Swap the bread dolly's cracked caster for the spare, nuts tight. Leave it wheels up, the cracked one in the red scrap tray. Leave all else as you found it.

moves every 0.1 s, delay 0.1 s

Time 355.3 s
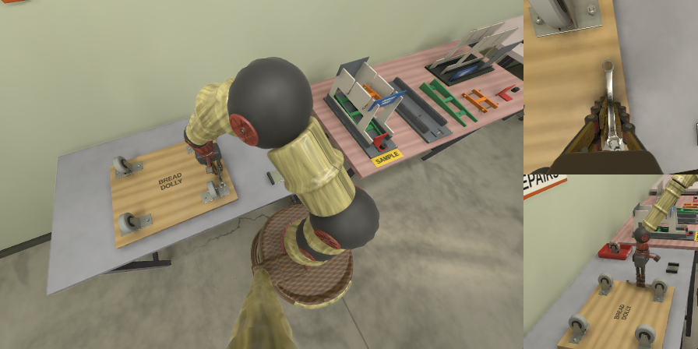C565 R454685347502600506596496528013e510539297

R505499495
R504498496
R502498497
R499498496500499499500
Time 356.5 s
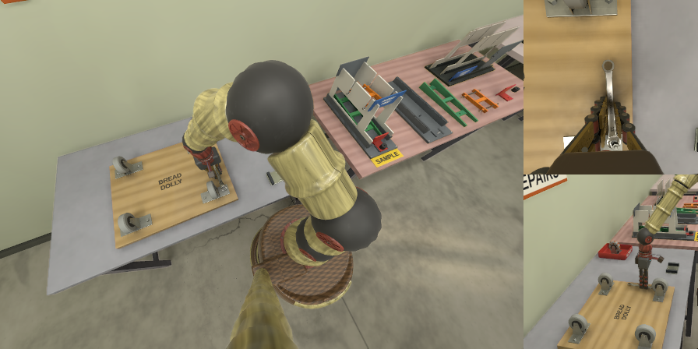C565 R454685343502600506592496539013e509539294

R504498495500499500500
R505498498500503500500
R508498501500509501500
R510498503499513501500
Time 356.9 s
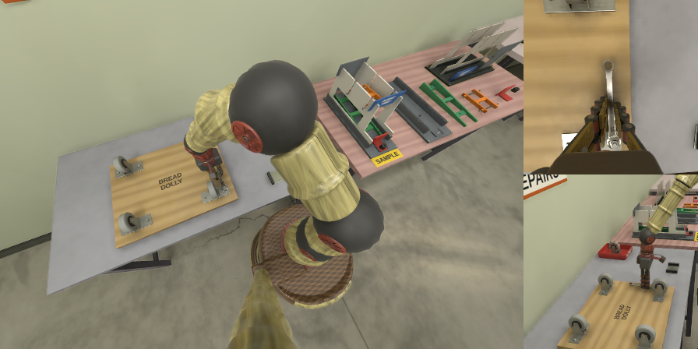C565 R455685342502600506592496538013e510538294

R511498503500515500500
R511498502500515499500
R510498502500513499500
R507498501500509499500
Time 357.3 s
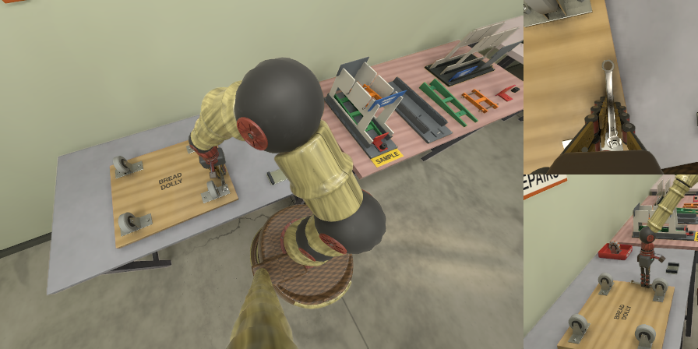C565 R459685343502600505598497522013e512538294

hold
hold
R505498500500507499500
R507498501500509499500
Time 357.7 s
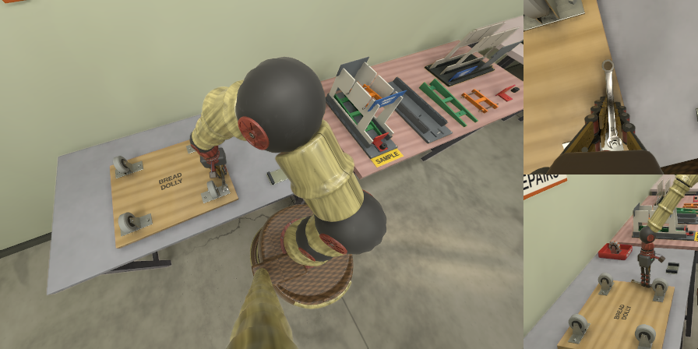C565 R459685343502600505598497518013e513538295

R507498500500508499500
hold
hold
hold
R506498500500506499500
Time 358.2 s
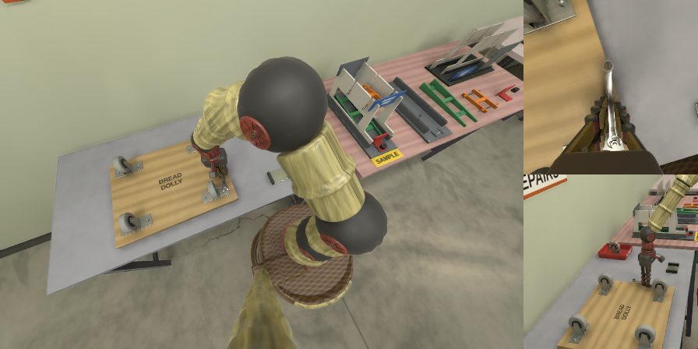C565 R461685343502600505599497512013e514538294

R508498500500509499500
R507498500500508499500
hold
hold
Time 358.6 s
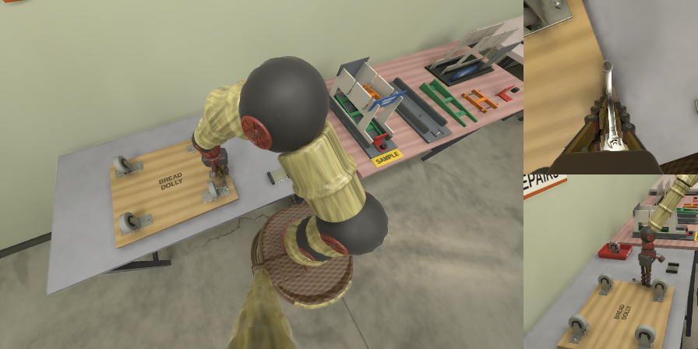C565 R461685344502600505600497509014e515538295

R504498500500502499500
R501498499500498499500
R499498499500496499500
R497498500500494499500
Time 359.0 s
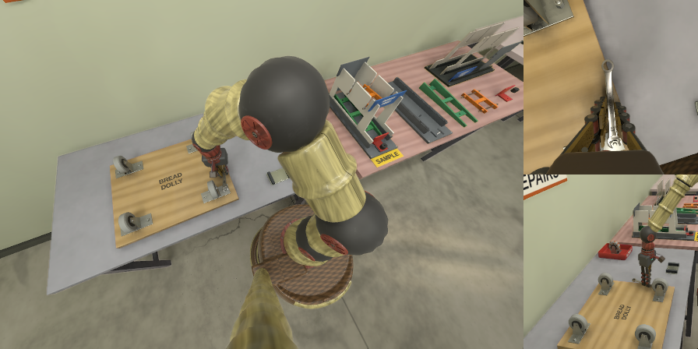C565 R461685344502600505599497511013e514538295

R494498505
R493498511
R494498513500499500500
R495498512
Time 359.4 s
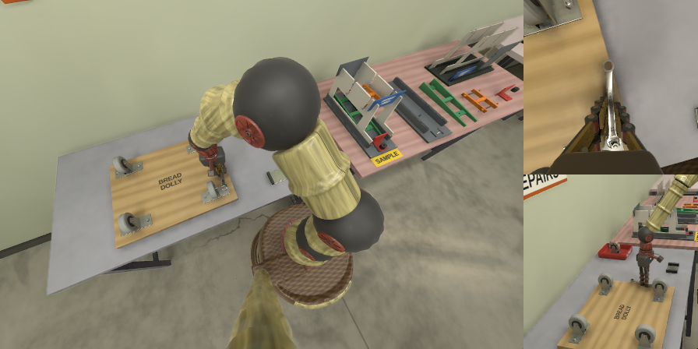C565 R458685346503600505599496516013e511539296

R498498507
R500498502
hold
hold
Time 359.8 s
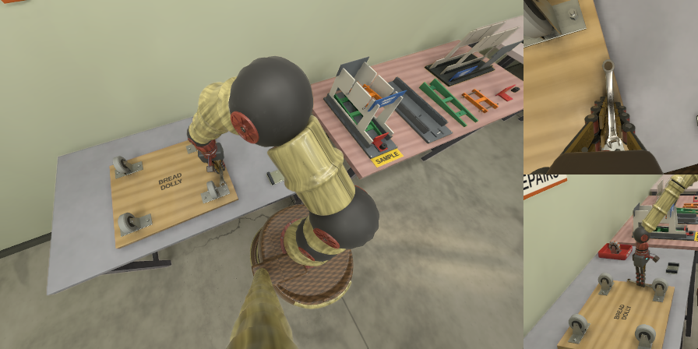C565 R457685349503600505599496517013e510540298

R506494503500497500500
R512490506500492500500
R523488506500484500500
R534489503499477499500
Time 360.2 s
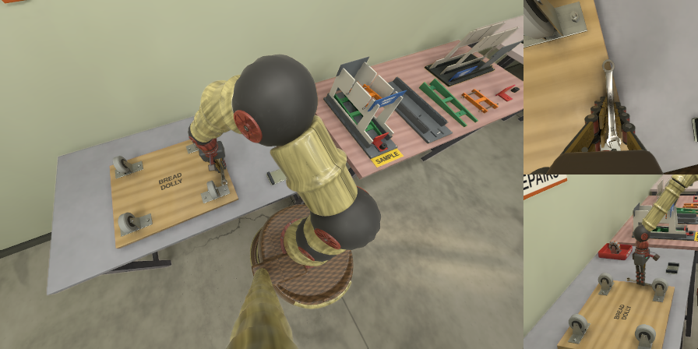C565 R459684350503600505598496522013e512539298

R545490499499470499500
R551491497500465499500
R553494495500462498500
R553495494500462498500
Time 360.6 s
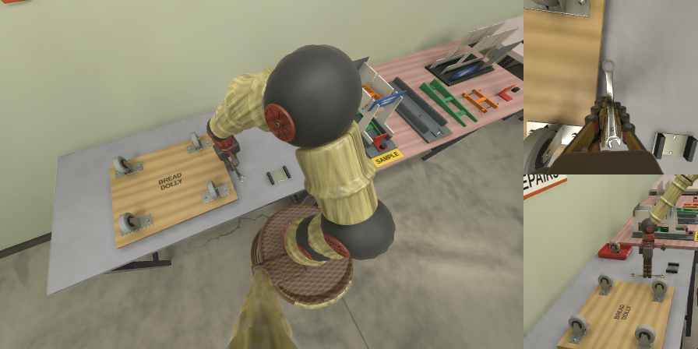C565 R475680351500600505581497559013e523534293

R553497493500462498500
R554497493500462498500
R554499492500462498500
R554500492500462498500
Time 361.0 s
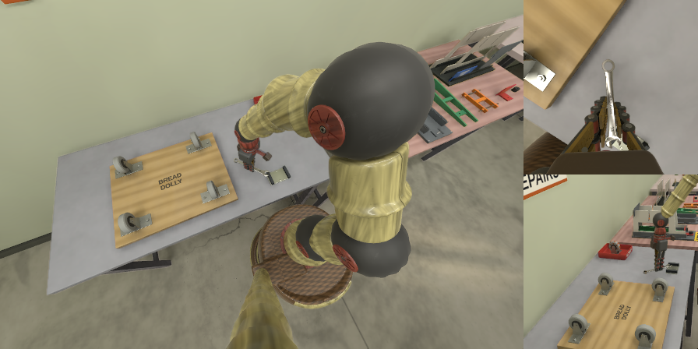C565 R496679348499600504538496592013e534530287

R553503491500463498500
R550505492501466498500
R542508493501471498500
R533510494501477498500
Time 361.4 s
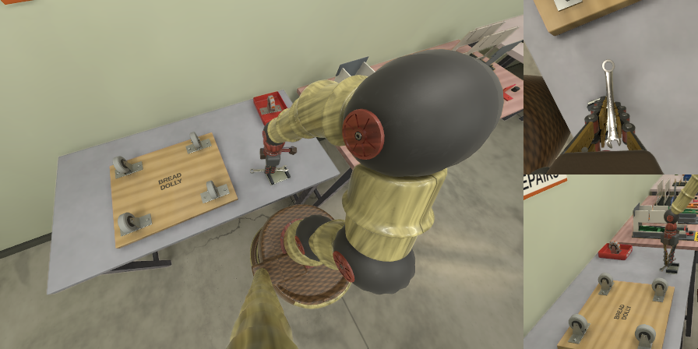C565 R517681345497600503487496599013e541529282

R520512496500486498500
R510513499500493499500
R503512500
R501510499
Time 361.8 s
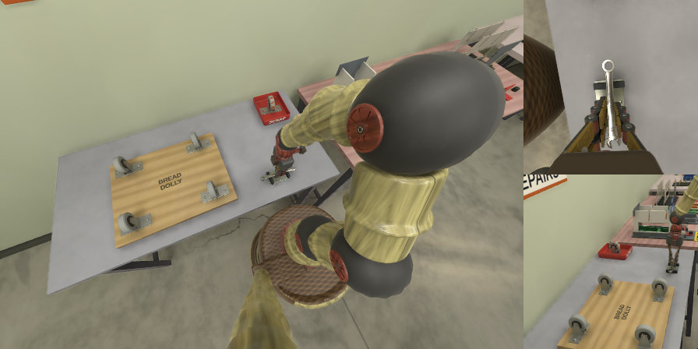C565 R526686344497600503464496593013e542530284

R501505499
hold
hold
hold
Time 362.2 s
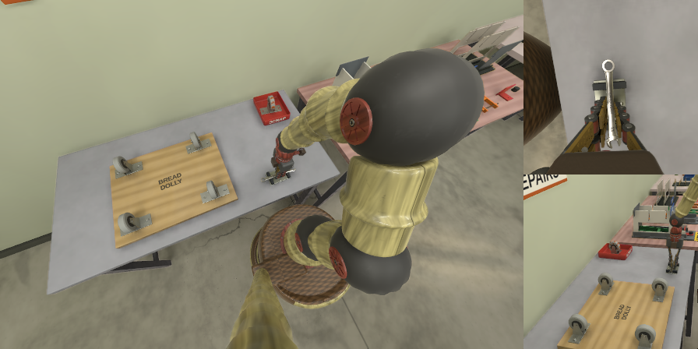C565 R526689344497600503464496593013e542531286

R501500499500500500516
hold
hold
hold
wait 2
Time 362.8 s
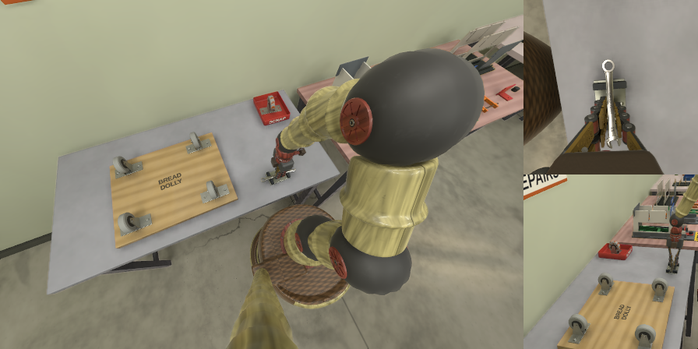C565 R526689344497600503464496593015e542531287

R501499500
hold
hold
hold
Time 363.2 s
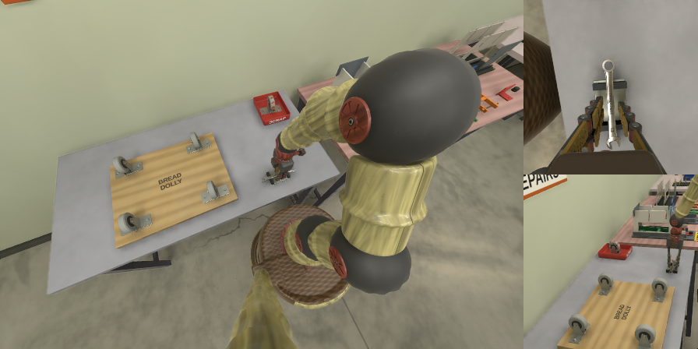C565 R526689344497600503464496593029e542532287

hold
hold
R500499500
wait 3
R502490498500500500531
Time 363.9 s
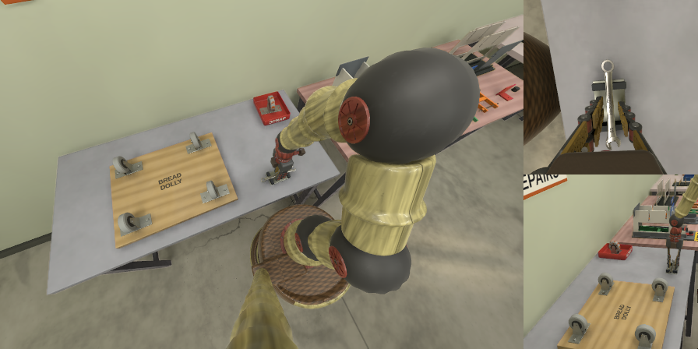C565 R526689344497600503464496593029e542532287

R502481497501502501500
R503473493504508502500
R504470487507514503500
R506466480511522506500
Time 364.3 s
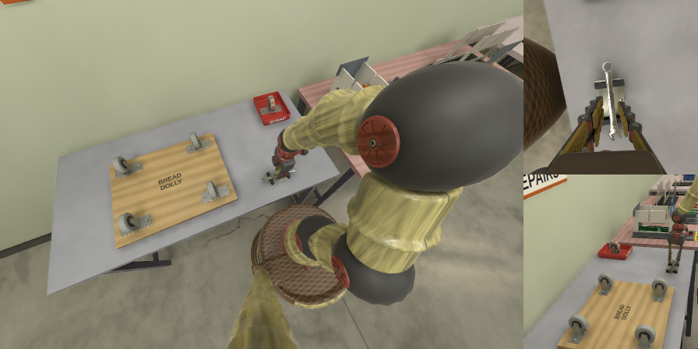C565 R527682342496600507471492595030e544529278

R507464476514528508500
R507470478512525509500
R505478484509519508500
R504483489507515507500
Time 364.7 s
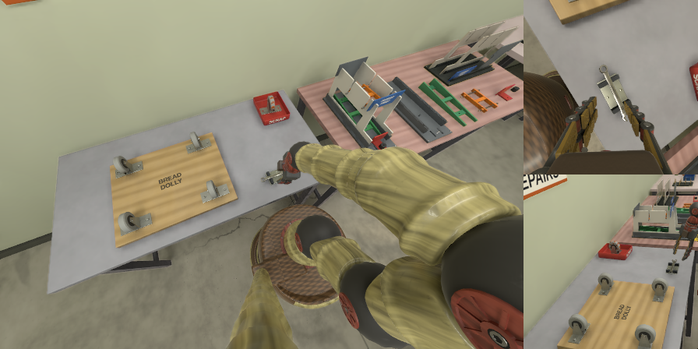C564 R529669334491596528507473596060e552529247

R504483490506514506500
R504480488506514507500
R504478487506514508500
R505477486506513508500
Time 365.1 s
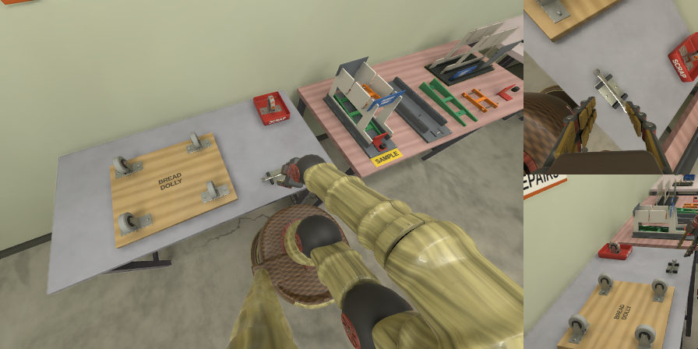C565 R530662329489591539530466589060e558535223

R504479490504509505500
R502483495502505503500
R501490500
R501496502500501501500
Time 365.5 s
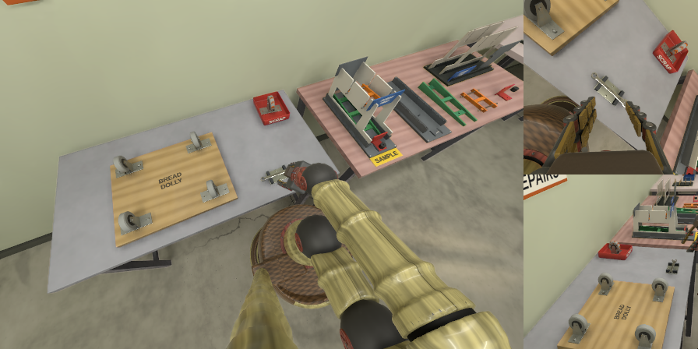C564 R531654326487588546542463583060e563549204

Re503516493
Re503515494
Re503510497
Re501506499
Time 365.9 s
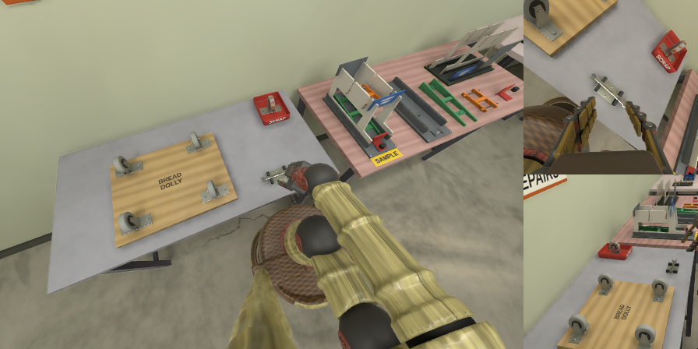C564 R531654326487588546543463583060e563552201

hold
hold
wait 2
R501499502
hold
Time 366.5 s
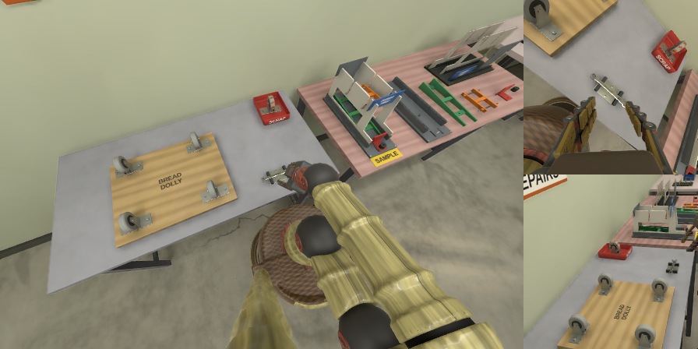C564 R531654326487588546543463583060e563553201

R501500502
hold
hold
hold
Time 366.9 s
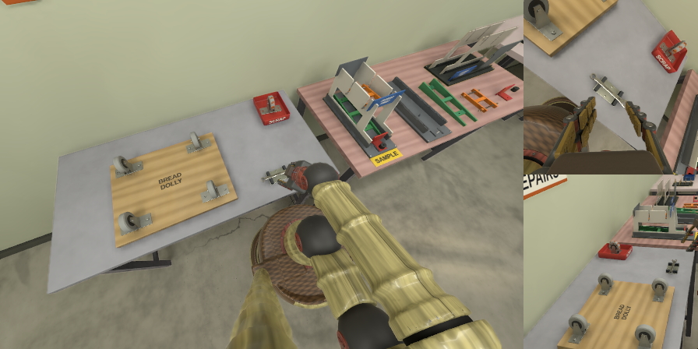C564 R531654326487588546543463583060e562553202

hold
hold
hold
hold
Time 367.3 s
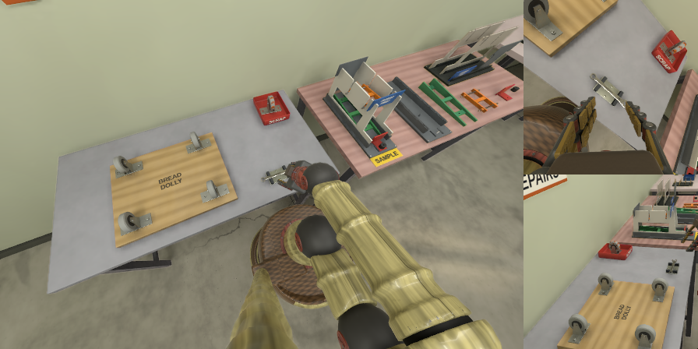C564 R531654326487588546543463583060e562553202

hold
hold
hold
hold
